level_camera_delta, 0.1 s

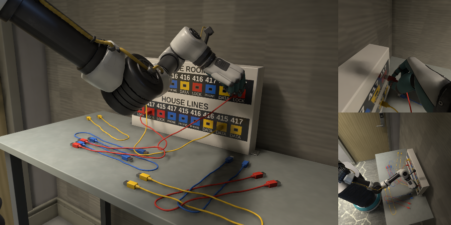R 213 158 849, 35 83 44, 82 -4 -57, 3, tips 17 33 124, 16 59 126, 7 45 63, -10 43 56, -22 41 51. Base. Camera 1219, 1 26 97, 100 -3 0

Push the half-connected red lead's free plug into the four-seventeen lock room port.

R502499503498501501497t499508498i501492497m500500500r501500500l501499501 B500500500
